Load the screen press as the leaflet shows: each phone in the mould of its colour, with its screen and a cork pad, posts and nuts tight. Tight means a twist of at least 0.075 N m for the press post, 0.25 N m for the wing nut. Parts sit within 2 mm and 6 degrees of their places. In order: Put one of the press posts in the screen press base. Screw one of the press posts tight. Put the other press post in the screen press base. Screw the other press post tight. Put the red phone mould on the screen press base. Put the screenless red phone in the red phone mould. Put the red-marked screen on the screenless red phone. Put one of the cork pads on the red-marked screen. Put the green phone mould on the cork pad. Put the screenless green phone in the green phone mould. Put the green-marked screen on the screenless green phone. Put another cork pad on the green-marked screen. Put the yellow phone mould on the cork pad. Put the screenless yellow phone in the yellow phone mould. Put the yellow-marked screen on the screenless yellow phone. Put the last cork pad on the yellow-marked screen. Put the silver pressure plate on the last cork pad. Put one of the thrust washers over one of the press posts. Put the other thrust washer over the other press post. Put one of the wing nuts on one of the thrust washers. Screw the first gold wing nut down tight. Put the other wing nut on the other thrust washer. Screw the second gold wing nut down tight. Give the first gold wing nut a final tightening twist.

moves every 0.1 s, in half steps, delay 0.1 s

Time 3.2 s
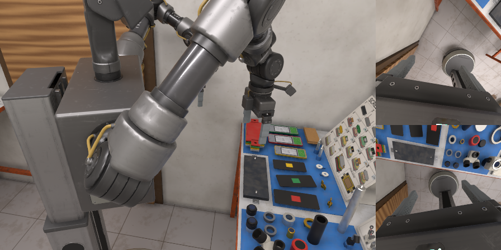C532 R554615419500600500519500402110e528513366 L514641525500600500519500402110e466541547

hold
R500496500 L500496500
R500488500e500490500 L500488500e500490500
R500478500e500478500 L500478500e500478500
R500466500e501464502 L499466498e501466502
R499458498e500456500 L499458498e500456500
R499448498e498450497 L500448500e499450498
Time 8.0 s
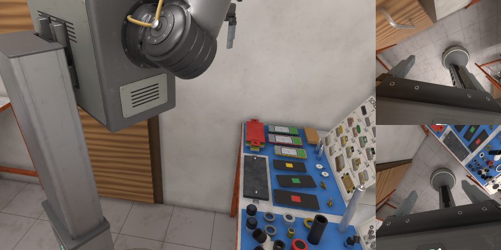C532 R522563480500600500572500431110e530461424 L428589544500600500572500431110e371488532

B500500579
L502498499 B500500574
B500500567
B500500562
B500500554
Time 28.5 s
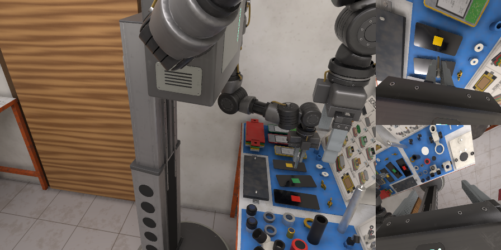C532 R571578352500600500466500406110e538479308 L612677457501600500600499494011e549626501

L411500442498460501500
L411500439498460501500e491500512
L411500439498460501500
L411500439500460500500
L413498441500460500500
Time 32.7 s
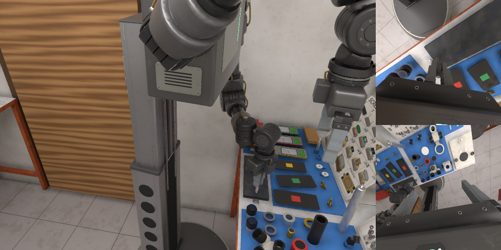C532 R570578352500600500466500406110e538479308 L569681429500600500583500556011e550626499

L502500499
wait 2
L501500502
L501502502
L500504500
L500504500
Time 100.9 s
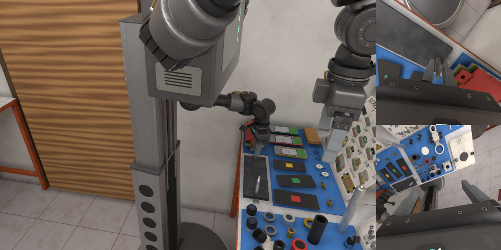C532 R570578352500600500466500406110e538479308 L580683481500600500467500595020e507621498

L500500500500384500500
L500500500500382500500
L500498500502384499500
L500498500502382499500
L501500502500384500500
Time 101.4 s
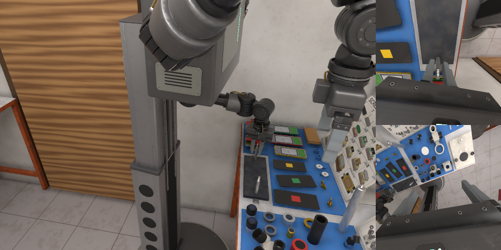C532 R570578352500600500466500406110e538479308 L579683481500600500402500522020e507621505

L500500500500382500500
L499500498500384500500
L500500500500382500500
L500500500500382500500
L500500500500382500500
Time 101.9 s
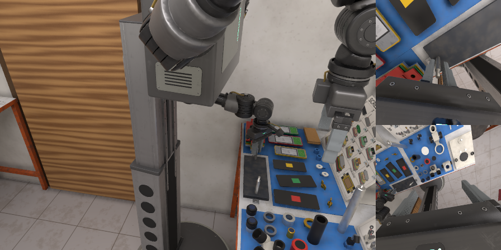C532 R570578352500600500466500406110e538479308 L580683481500600500431500428020e508620510

L501500502500384500500
L500500500500382500500
L500500500500384500500
L500500500500382500500
L500500500500382500500
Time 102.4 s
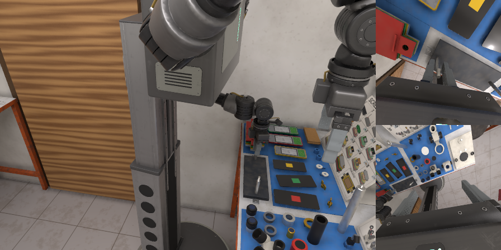C532 R570578352500600500466500406110e538479308 L580683481500600500526500403020e511621515

L500500500500384500500e526504521
L500500500500382500500
L500500500500382500500
L500500500500384500500
L500500500500384500500
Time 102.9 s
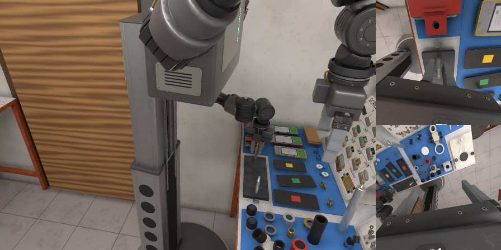C532 R570578352500600500466500406110e538479308 L580683481500600500596500471020e518622519

L500500500500382500500
L500500500500384500500
L500500500500382500500
L500500500500382500500
L500500500500382500500e518500507
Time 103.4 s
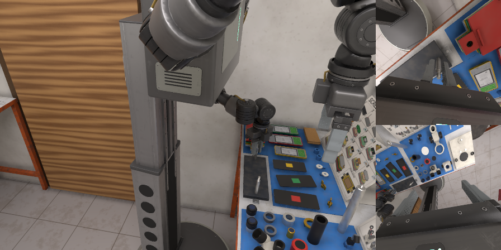C532 R570578352500600500466500406110e538479308 L580683481500600500574500567020e525622522

L500500500500390500500e506500501
L500498500500428500500
L500500500500470500500
L500500500
hold
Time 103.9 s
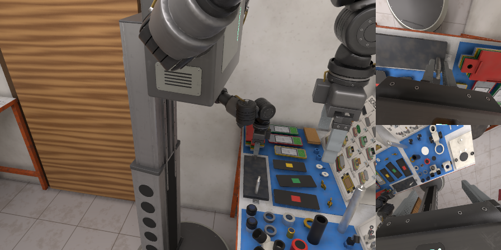C532 R570578352500600500466500406110e538479308 L580683481500600500531500595020e526622522

hold
L500500500500500500480
hold
hold
hold
hold
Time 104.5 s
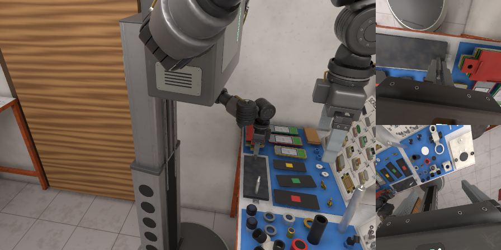C532 R570578352500600500466500406110e538479308 L580683481500600500531500595011e526622522

hold
L500500500500524500500
L500500500500566500500
L500500500500600500500
L500500500500614500500
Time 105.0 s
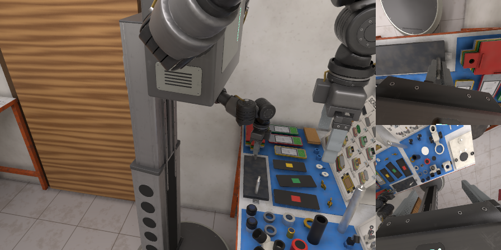C532 R570578352500600500466500406110e538479308 L580683481500600500572500569011e523622521

L500500500500616500500
L500500500500614500500
L500500500500614500500
L500500500500614500500
L500500500500614500500
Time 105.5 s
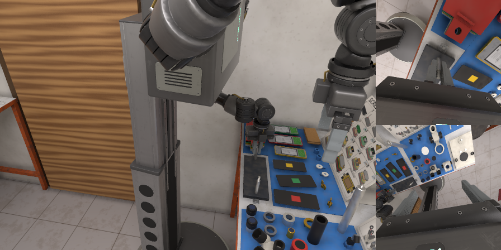C532 R570578352500600500466500406110e538479308 L580683481500600500599500487011e516621517

L500500500500616500500
L499500498500614500500
L499500498500616500500
L499500498500616500500
L499500498500616500500
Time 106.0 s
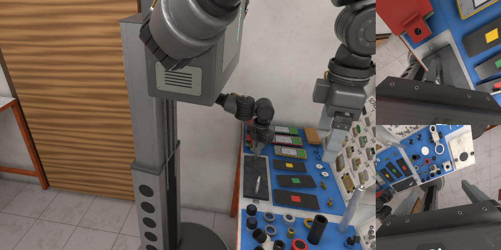C532 R571578353500600500466500406110e538479308 L580683481500600500542500409011e511621514

L499500498500616500500
L499500498500614500500
L497500500500614500500
L498500501500614500500
L498500501500614500500
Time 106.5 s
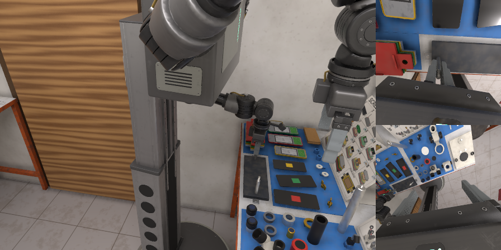C532 R571578352500600500466500406110e538479308 L580683481500600500446500416011e508621509

L498500501500616500500
L498500501500616500500
L498500501500614500500
L498500501500616500500
L498500501500614500500
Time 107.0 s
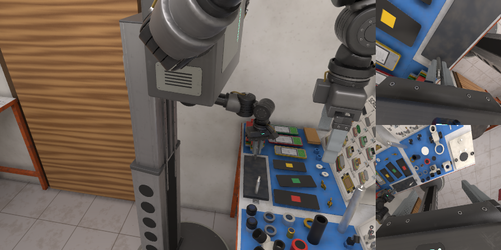C532 R571578352500600500466500406110e538479308 L580683481500600500400500501011e507621504

L498500501500614500500
L498500501500614500500
L498500501500616500500
L498500501500616500500
L498500501500616500500
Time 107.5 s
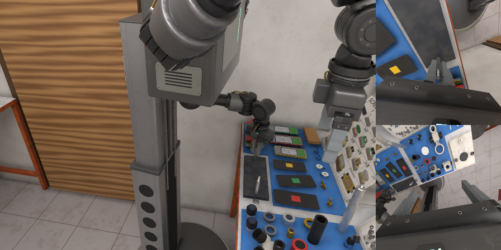C532 R571578352500600500466500406110e538479308 L580683481500600500447500585011e508621498

L500500500500614500500
L500500500500608500500
L500502500500592500500e507502482
L500502500500576500500
L500500500500562500500e501500494
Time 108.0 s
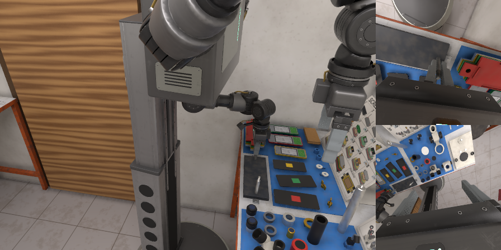C532 R570578352500600500466500406110e538480308 L579683481501600500529500596011e509622493

L500500500500542500500
L500500500500522500500
hold
hold
L502500499500500500525
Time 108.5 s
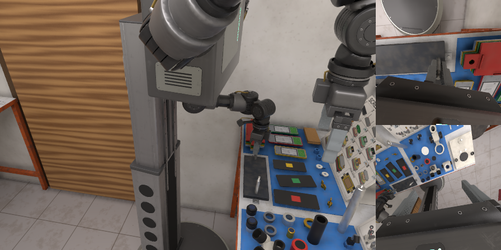C532 R570578352500600500466500406110e538479308 L579683481501600500547500588011e510622492

hold
hold
L500500500
hold
hold
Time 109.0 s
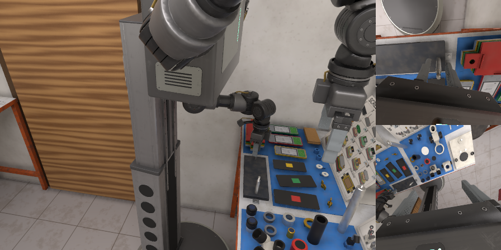C532 R570578352500600500466500406110e538479308 L580683481500600500547500588036e510622492

L500500500500492500500
L500500500500454500500
L500500500500412500500
L500500500500386500500
L500500500500384500500
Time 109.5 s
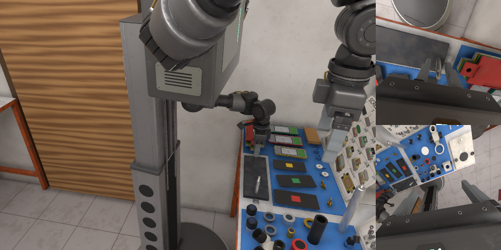C532 R570578352500600500466500406110e538479308 L580683481500600500489500599036e508622496

L500500500500382500500
L501500502500382500500
L500500500500380500500
L500500500500380500500
L500500500500384500500
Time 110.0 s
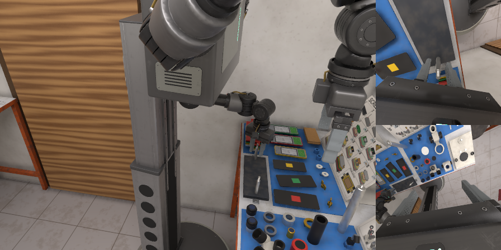C532 R570578352500600500466500406110e538479308 L580684481500600500409500541036e507621502

L500500500500384500500
L500500500500384500500
L500500500500384500500
L500498500500382500500
L500498500500382500500
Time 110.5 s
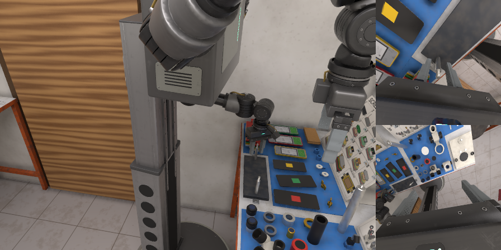C532 R570578352500600500466500406110e538479308 L580684481500600500412500453036e507621507

L500500500500382500500
L500502500500384500500
L500500500500382500500
L501500502500384500500
L500500500500384500500
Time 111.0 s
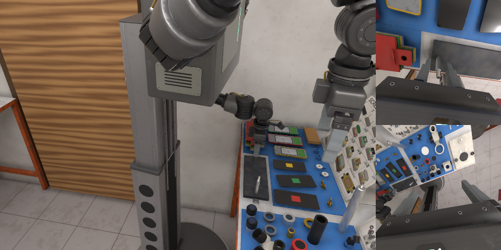C532 R570578352500600500466500406110e538479308 L580683481500600500495500400036e509621512

L500500500500390500500
L500498500500428500500
L500500500500470500500
hold
hold
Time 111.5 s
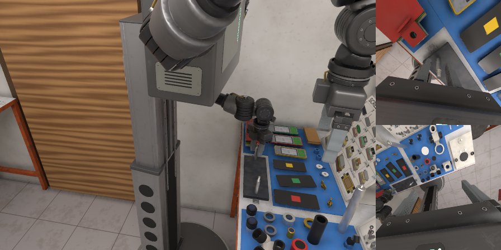C532 R570578352500600500466500406110e538479308 L580684481500600500546500411036e511621515

hold
L500484500e513500520
L500468500e522498536
L501450502e527496549
L501444502e527494545
L501446504500498500500e523496537
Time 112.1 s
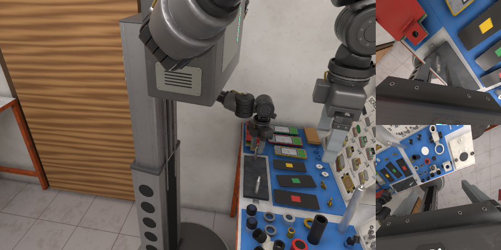C532 R570578352500600500466500406110e538479308 L580676481501600500545500411036e516620523

L502458509500494500540e514496522
L506476531501482502540
L511492557501468502540
L518506587500450500540
L522514609500438500540
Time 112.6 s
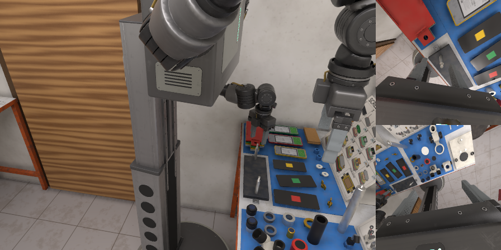C532 R570578352500600500466500406110e538479308 L581669489500600500559500419069e514619524

L523524620500434500528
L524532625500432500500
L523538616503434500500
L520538606503440500500
L513530580503456500500
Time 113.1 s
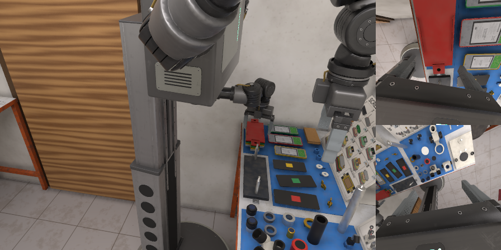C532 R570578352500600500466500406110e538479308 L587676517500600499593500463104e517623508

L509522551503472500500
L505512526503486500500
hold
hold
hold
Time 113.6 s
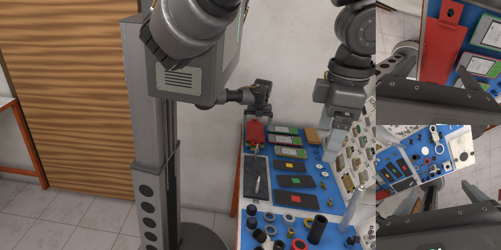C532 R570578352500600500466500406110e538479308 L589680527500600500598500481104e521625505

L498510501
L498520501
L500524500
L502520499
L500514500
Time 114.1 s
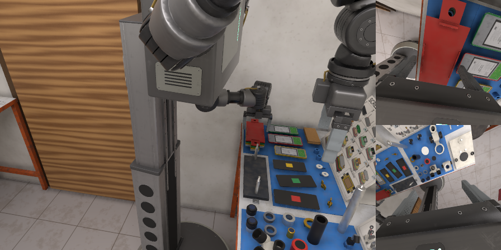C532 R570578352500600500466500406110e538479308 L589683527500600500598500480104e523626500

L500510500
hold
hold
hold
L500500500502500499474
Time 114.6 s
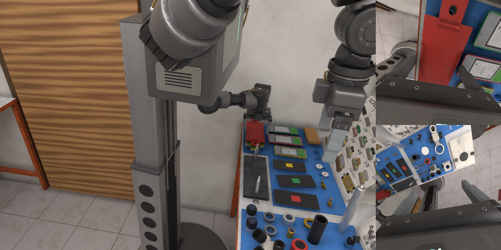C532 R570578352500600500466500406110e538479308 L589685527500600500598500480104e524626498

hold
hold
hold
hold
hold
hold
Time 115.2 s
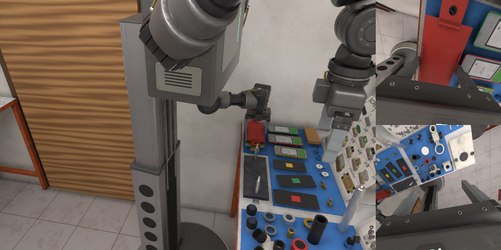C532 R570578352500600500466500406110e538479308 L589685527500600501598500480087e524626498

hold
L499468496
L498434484
L492416463
L486422438
L482450416
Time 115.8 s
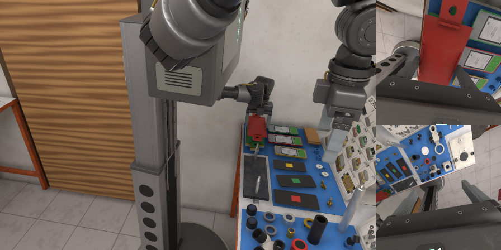C532 R570578353500600500466500406110e538479308 L588671520500600501598500481087e516621519

L479478403
L480496394
L481498396
L481498396
L480498397e538502524
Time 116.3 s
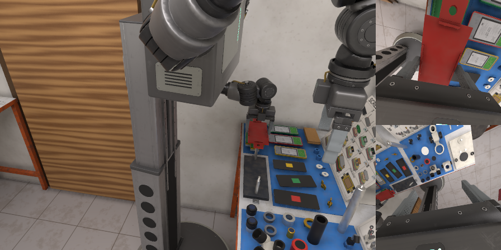C532 R570578352500600500466500406110e538479308 L583669495500600501598500481087e516618528

L480498397e548506514
L481500396e553510500
L482500393e556514485
L480498394e558518474
L481498402e553518465
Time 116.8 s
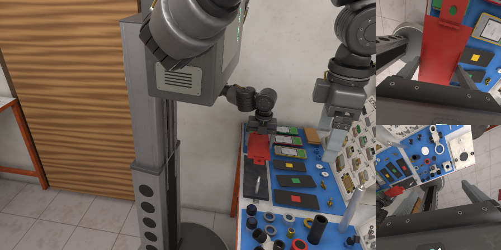C532 R570578352500600500466500406110e538479308 L578669470501600501598500480087e530621529

L484500412e543518457
L486500432e529514463
L492498456e518508474
L496498478e508504487
Le502502493
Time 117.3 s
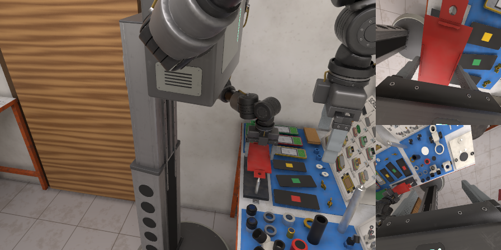C532 R570578352500600500466500406110e538479308 L575669455500600500598500480087e538624522

hold
hold
L498520501
L498542501
L498554501
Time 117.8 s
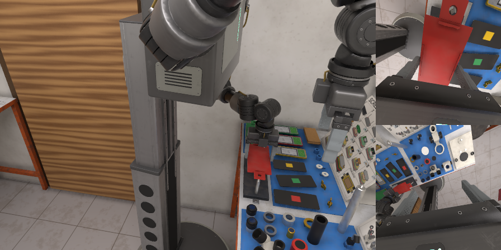C532 R571578352500600500466500406110e538479308 L574674455500600501598500480087e535624521

L500550500
L500550500
L500550500
L500550500
L498548501500500500500
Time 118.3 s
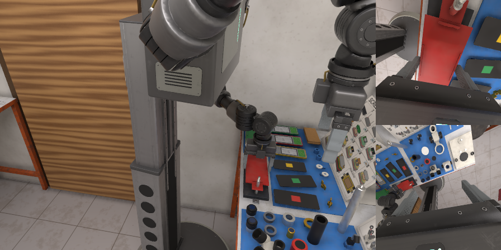C532 R570578352500600500466500406110e538479308 L575687455500600500598500480087e529624516

L498532501
L500516500
hold
L500502500500500500511
hold
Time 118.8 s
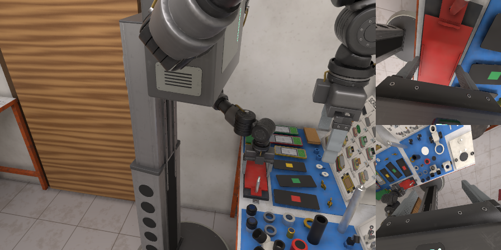C532 R570578352500600500466500406110e538479308 L574691455500600500598500480091e527625514

hold
hold
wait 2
L500474500
L506454501500502500490
L524460502500512500500
